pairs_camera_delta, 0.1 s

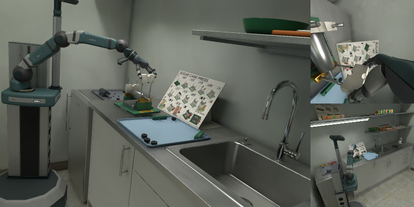R -49 -161 1540, 35 88 -32, 77 -8 63, 86, tips 15 -2 125, 21 99 125, 4 100 126. Base. Camera 1371, 12 -96 -25

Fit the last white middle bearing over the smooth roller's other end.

position x=+0 y=+6 z=+2 rotation rx=-0.1 ry=+0.1 rz=+0.0 grip=-15 thumb thumb_x=+1 thumb_y=+42 thumb_z=-3 index index_x=-1 index_y=-32 index_z=+1 middle middle_x=+1 middle_y=-17 middle_z=+0 | base forward=+0 left=+0 turn_left=+0.0
